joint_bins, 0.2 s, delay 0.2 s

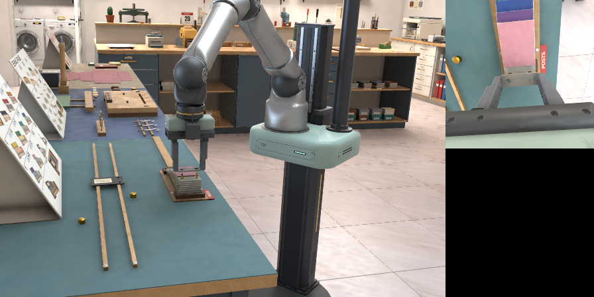R joints 2 44 16 80 -13 59 -36, 642 78 84, -1 -1 -100, -79 62 1, 56. Torso joints 529. Camera 1544 838 471, -78 -57 -28, -60 80 4

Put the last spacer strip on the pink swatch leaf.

128 130 128 129 128 126 128 117 128
